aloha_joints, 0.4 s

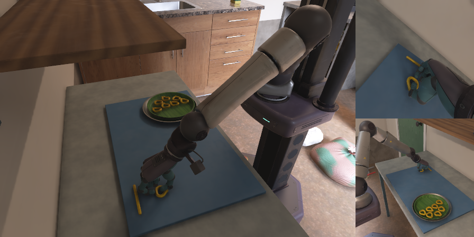R joints -47 50 -39 92 30 15 11, 634 165 10, 0 0 -100, 99 -17 0, 5, tips 18 31 106, 18 60 107, 7 43 73, -10 40 66, -22 39 59. Torso joints 553. Base. Camera 766 574 586, -36 -73 -59, -90 44 -1
[-0.824, 0.875, -0.686, 1.605, 0.530, 0.260, 0.185, 0.05, 0.018, 0.031, 0.106, 0.018, 0.060, 0.107, 0.007, 0.043, 0.073, -0.010, 0.040, 0.066, -0.022, 0.039, 0.059, 0.553, 0.000, 0.000, 0.000]

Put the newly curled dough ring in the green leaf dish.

[-0.824, 0.875, -0.685, 1.605, 0.530, 0.258, 0.185, 0.00, 0.017, 0.037, 0.106, 0.019, 0.052, 0.108, 0.007, 0.043, 0.074, -0.010, 0.040, 0.066, -0.021, 0.039, 0.060, 0.553, 0.000, 0.000, 0.000]
